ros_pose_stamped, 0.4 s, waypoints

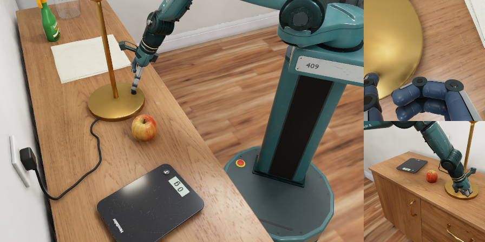R 154 -601 845, 10 -46 -88, -90 -43 12, 32, tips 0 -64 122, 10 -18 82, -10 -18 82. Camera 937 -134 1492, -67 -25 -70, -34 94 0
pose: {position: {x: 0.1544, y: -0.6007, z: 0.8451}, orientation: {x: 0.828, y: -0.507, z: 0.165, w: 0.174}}
gripper: {position: 0.0319}
thumb: {thumb_x: 0.0000, thumb_y: -0.0644, thumb_z: 0.1218}
index: {index_x: 0.0097, index_y: -0.0181, index_z: 0.0820}
middle: {middle_x: -0.0097, middle_y: -0.0181, middle_z: 0.0820}

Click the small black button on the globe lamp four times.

pose: {position: {x: 0.1547, y: -0.6008, z: 0.8595}, orientation: {x: 0.828, y: -0.507, z: 0.164, w: 0.175}}
gripper: {position: 0.0309}
thumb: {thumb_x: 0.0000, thumb_y: -0.0634, thumb_z: 0.1223}
index: {index_x: 0.0097, index_y: -0.0182, index_z: 0.0813}
middle: {middle_x: -0.0097, middle_y: -0.0182, middle_z: 0.0813}
